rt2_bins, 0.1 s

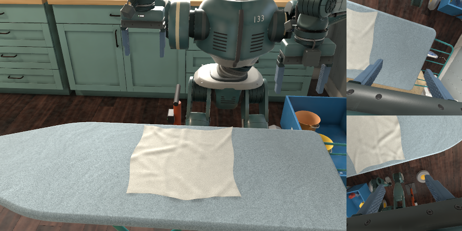R 386 -290 1124, 3 -1 -100, -3 -100 1, 89. L 504 116 1086, 3 2 -100, -5 100 2, 92. Camera 1232 -136 1484, -82 -7 -56, -8 100 -1

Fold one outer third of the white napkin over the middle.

0 131 129 113 127 122 122 142 121 116 117 130 124 136 134
